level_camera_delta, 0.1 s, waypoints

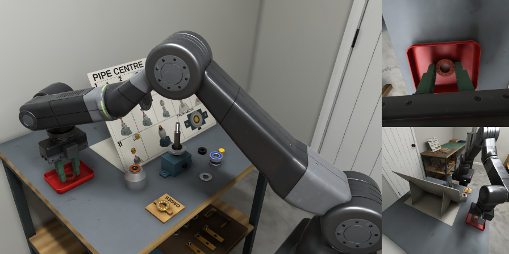R -306 580 688, 0 100 0, 66 0 75, 32. Base. Camera 598, 3 51 86, 100 -5 0

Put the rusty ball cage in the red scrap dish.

R500500500499500500468 B500500500
